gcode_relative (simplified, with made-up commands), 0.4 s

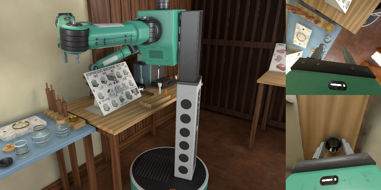R 631 -54 26, 0 22 -98, 100 0 0, 56. L 454 361 388, 1 0 -100, -100 -1 -1, 64. Base. Camera -339 1318 628, 35 -87 -35, -93 -37 -2

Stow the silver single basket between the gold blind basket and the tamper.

T1 G91 G1 X-0.2 Y0.2 Z17.4 A0.0 B0.0 C0.0 S45.7
T2 G91 G1 X0.4 Y0.6 Z16.3 A-0.1 B0.1 C9.7 S64.5
